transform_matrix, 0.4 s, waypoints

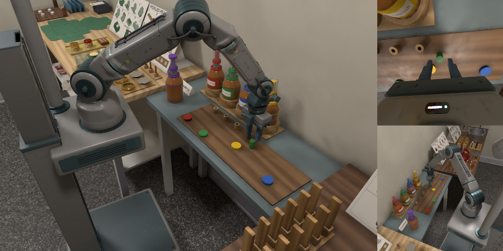R 577 -211 74, 1 -1 -100, 13 -99 1, 39. Base. Camera -25 -903 816, 34 72 -61, 90 -44 -2
matrix: 0.991 0.134 0.006 0.577 0.134 -0.991 -0.007 -0.211 0.005 0.008 -1.000 0.074; gripper: 0.039
base: 0.000 0.000 0.000

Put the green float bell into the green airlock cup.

matrix: 0.990 0.141 0.006 0.578 0.141 -0.990 0.005 -0.209 0.007 -0.004 -1.000 0.054
